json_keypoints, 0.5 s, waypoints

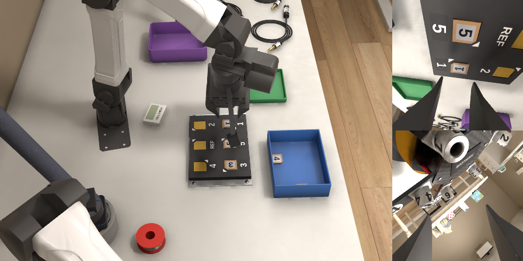R 275 -350 123, 84 34 -42, -8 85 53, 75. L 315 205 48, 13 45 -88, -96 27 -1, 40. Camera 131 -604 877, 9 68 -73, 98 -18 -4
{"right": {"points": [173.7, -391.6, 172.6, 278.6, -390.5, 97.5, 270.6, -310.2, 147.6]}, "left": {"points": [299.4, 150.5, 153.8, 286.6, 213.0, 47.9, 344.2, 196.7, 48.2]}}

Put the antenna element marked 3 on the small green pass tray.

{"right": {"points": [173.7, -391.6, 172.6, 278.7, -390.4, 97.5, 270.6, -310.1, 147.6]}, "left": {"points": [247.1, 110.0, 165.7, 288.0, 174.3, 68.4, 322.7, 125.6, 69.1]}}
